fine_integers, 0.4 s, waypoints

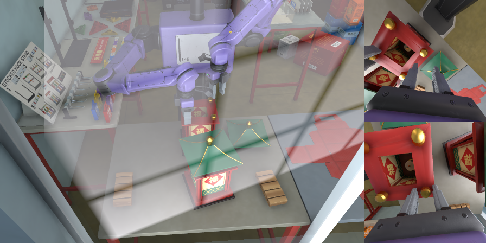R 419 -70 210, 0 0 -100, 100 8 0, 38. L 330 63 260, 0 0 -100, -52 85 0, 38. Base. Camera 1232 -91 971, -72 0 -69, 4 100 -4
41949,-7030,21036,-21288,-23056,30,3767,33024,6313,25974,8466,-30253,-17,3756,0,0,0

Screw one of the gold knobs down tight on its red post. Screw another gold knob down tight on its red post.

41960,-7021,21034,-21319,-23029,28,3767,31002,4300,24573,20831,-23508,30,3756,-9,0,-1
